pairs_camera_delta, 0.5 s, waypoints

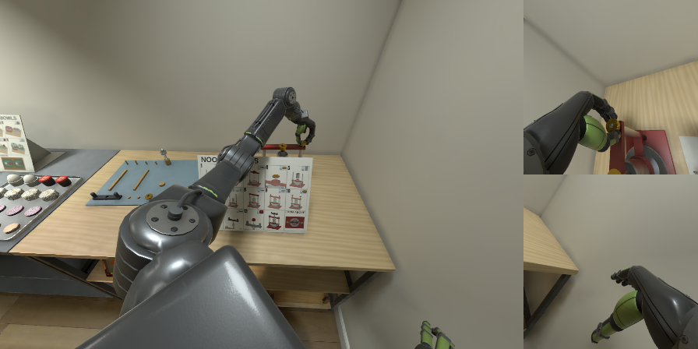R 355 404 409, 46 35 82, 64 -77 -3, 96, tips 15 -12 123, 21 106 124, 4 106 125, -13 107 122, -28 104 102. L 179 -140 755, 0 74 68, -90 29 -31, 19, tips 16 -30 124, 24 -63 125, 6 -66 125, -10 -43 56, -22 -41 51. Base. Head 51 43. Camera 645, 0 -74 -68

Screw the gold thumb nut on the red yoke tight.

R: position x=+0 y=+0 z=+0 thumb thumb_x=+0 thumb_y=+0 thumb_z=+0 index index_x=+0 index_y=+0 index_z=+0 ring ring_x=+0 ring_y=+0 ring_z=+0 | L: position x=+1 y=-2 z=+2 rotation rx=-0.6 ry=-37.5 rz=-34.0 grip=-7 thumb thumb_x=+0 thumb_y=-7 thumb_z=-2 index index_x=+0 index_y=+3 index_z=+0 middle middle_x=+0 middle_y=+3 middle_z=-1 ring ring_x=+0 ring_y=+2 ring_z=+9 little little_x=+1 little_y=+2 little_z=+8 | base forward=+0 left=+0 turn_left=+0.0 | head pan=-0.2 tilt=-0.1
